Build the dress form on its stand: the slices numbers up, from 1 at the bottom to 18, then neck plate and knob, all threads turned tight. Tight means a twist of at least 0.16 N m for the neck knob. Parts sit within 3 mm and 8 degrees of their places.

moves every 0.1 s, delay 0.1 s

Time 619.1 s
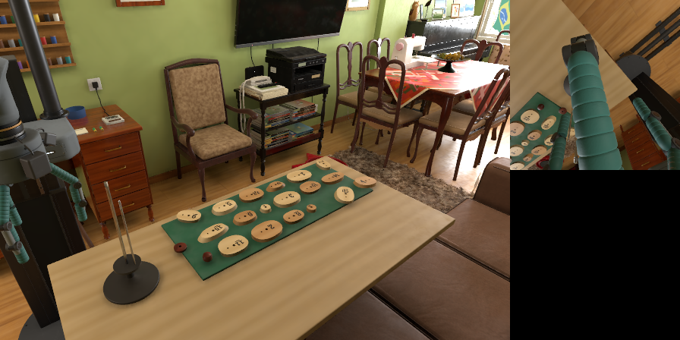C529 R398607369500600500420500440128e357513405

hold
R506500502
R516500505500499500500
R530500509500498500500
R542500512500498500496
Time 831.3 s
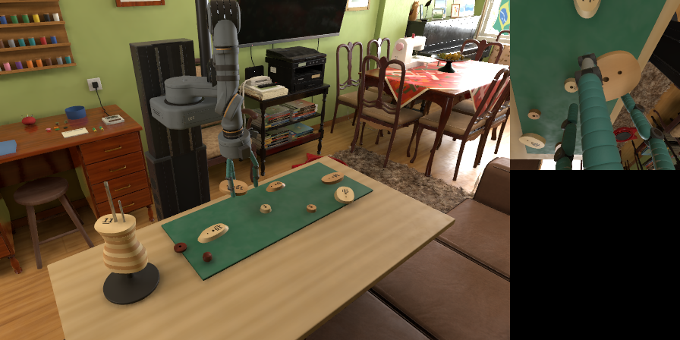C529 R483651481507599509401506509088e475522495

R475474447501534505500
R474474448500535506500
R473473448499536506500
R471472450499537506500
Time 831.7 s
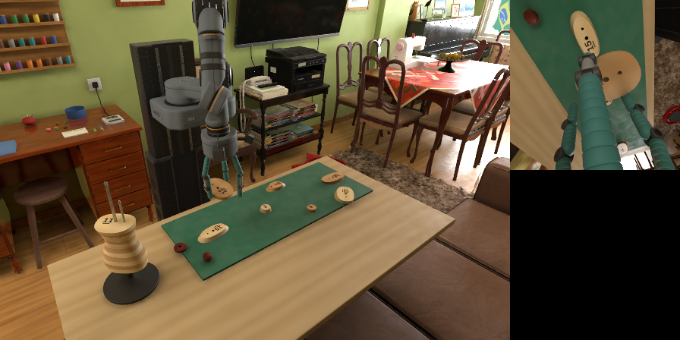C529 R473640457503600507419498558088e468519489

R468470454499539506500
R466470459498540505500
R464469463497541505500
R463469468497541506500
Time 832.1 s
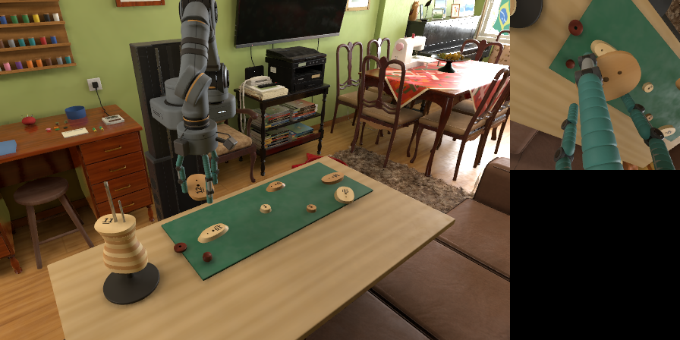C529 R459626438498600504467495594088e460519484

R462469472497541506500
R461470477496540505500
R460469481495540504500
R459469484495541504500
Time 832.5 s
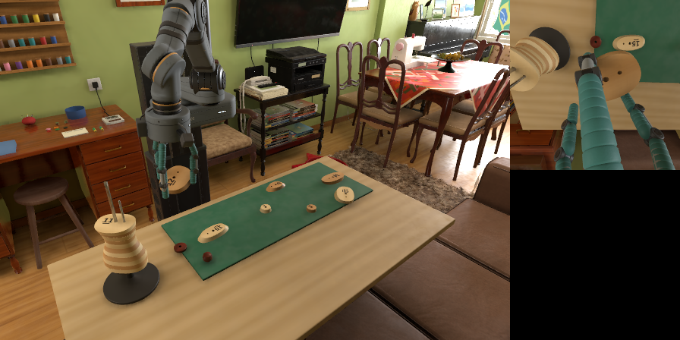C529 R441613427492600502528501596088e453519482

R459469485495541504500
R460470485494540504500
R460470484494540504500
R459473481493540504500
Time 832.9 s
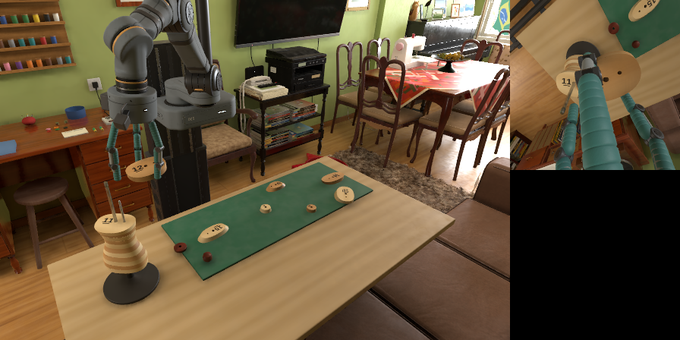C529 R424599420487599499579511561088e444520478

R460479478493538503500
R467490475493532502500
R475500474494525502500
R486508482496515502500
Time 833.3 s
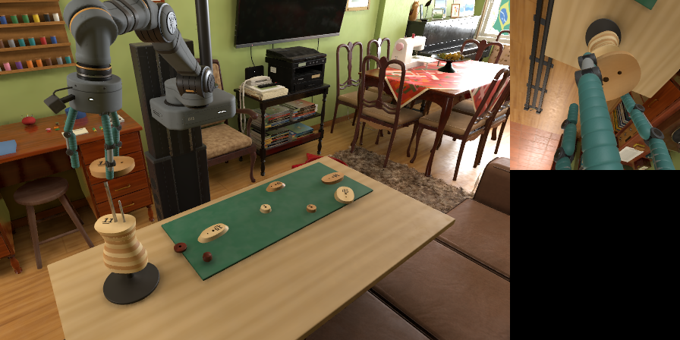C529 R409593409483598498597517514088e435527468

R493512491498507501500
R498508497
hold
hold
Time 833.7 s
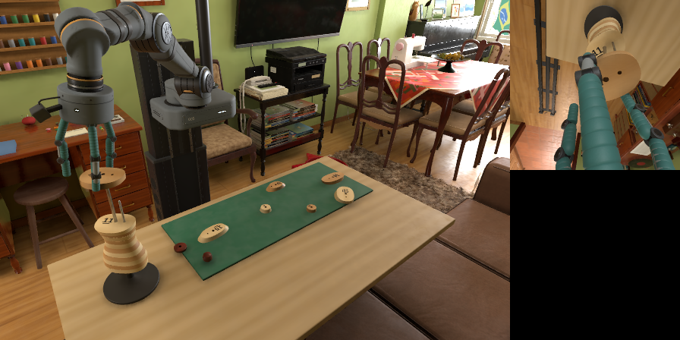C529 R407597406482598497598518508088e434529466

hold
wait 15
R501503500500501500500
R501506499
R501507499
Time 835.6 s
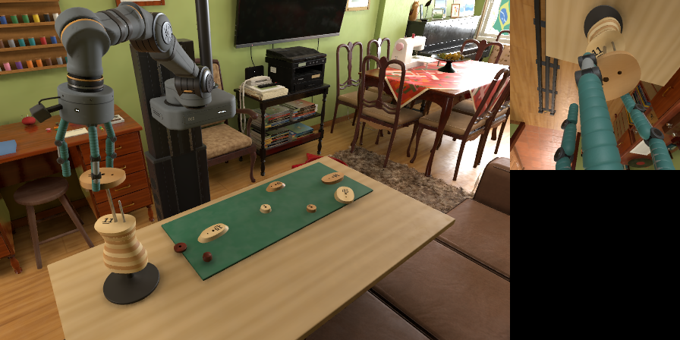C529 R407598406482598497598518507088e435530466

R501506500
R500504500
hold
hold
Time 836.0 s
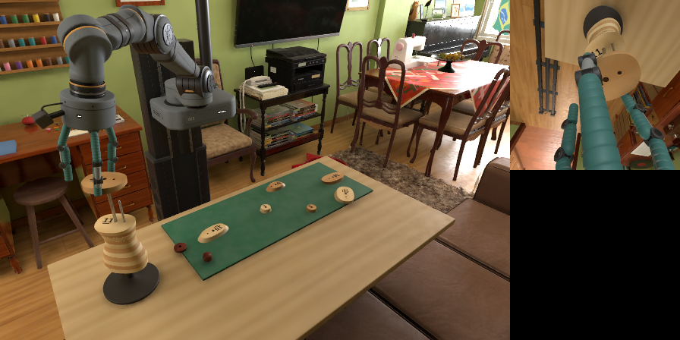C529 R408600406482598497598519507088e435530466

hold
hold
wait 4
R500508501
R500517500
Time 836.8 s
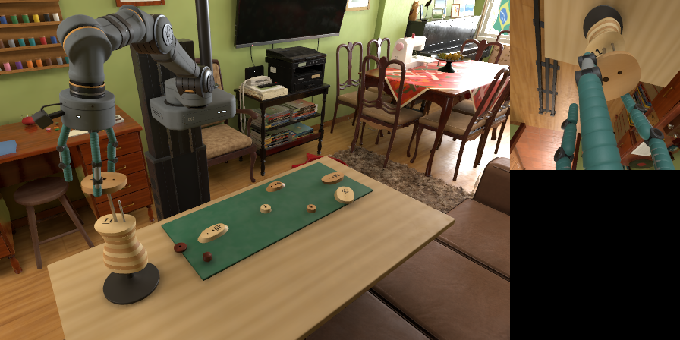C529 R408601406482598497598518507088e435531466

R500523500
R500526500
R500527500
R500528500
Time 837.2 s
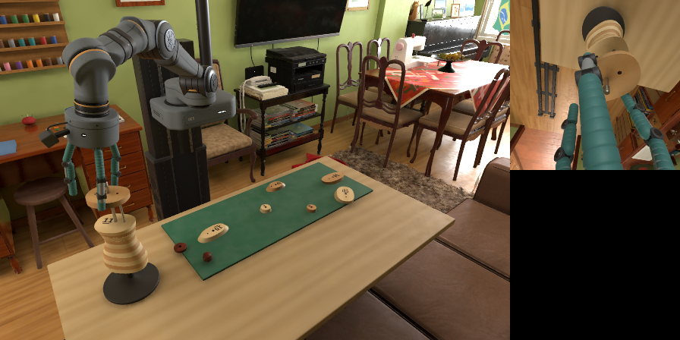C529 R408612406482598497598518507088e436534465

R500530499
R500530499
R500523500
R500515500499500500513
